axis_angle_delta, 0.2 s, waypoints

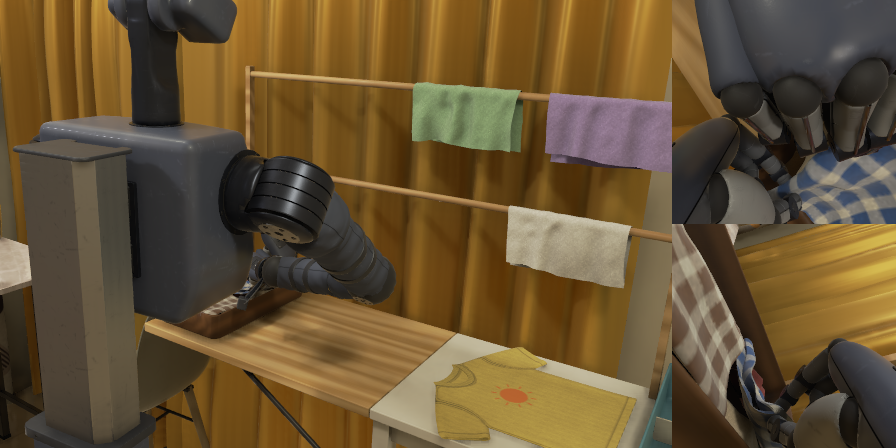R 585 179 67, 68 24 -70, 10 90 42, 0, tips 15 40 123, 16 55 124, 7 45 63, -11 43 56, -22 41 51. L 663 171 66, 38 35 -85, 10 90 42, 0, tips 15 -39 123, 16 -56 124, 7 -44 65, -10 -42 58, -21 -41 52. Base. Camera -715 -689 680, 86 43 -28, 46 -89 4

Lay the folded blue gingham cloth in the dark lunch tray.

right position: 0.1 0.1 -0.5; thumb: 0.2 0.9 -0.3; index: 0.2 -1.0 -0.4; middle: 0.0 0.0 0.0; ring: 0.0 0.0 0.0; little: 0.1 0.0 0.1
left position: 0.0 0.0 -0.5; thumb: 0.0 -0.2 -0.1; index: 0.0 0.2 -0.1; middle: 0.0 0.0 0.0; ring: 0.0 0.0 -0.1; little: 0.0 0.0 0.0
base: 0.0 0.0 0.0
